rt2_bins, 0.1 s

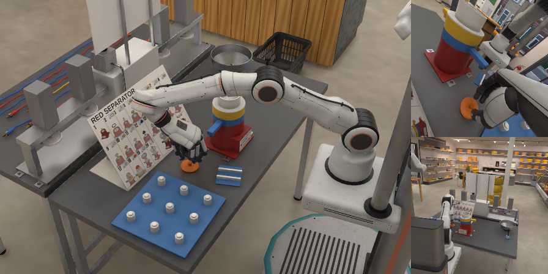R 624 148 824, 0 -2 -100, -97 -25 1, 26, tips 21 43 177, 33 90 178, 9 90 178, -14 57 94, -30 55 85. Base. Camera 53 1395 2086, 28 -71 -65, -93 -37 0

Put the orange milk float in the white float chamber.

0 128 127 123 128 128 128 207 128 128 128 128 128 128 128 128 128 128 128 128 128 128 128 128 128 128
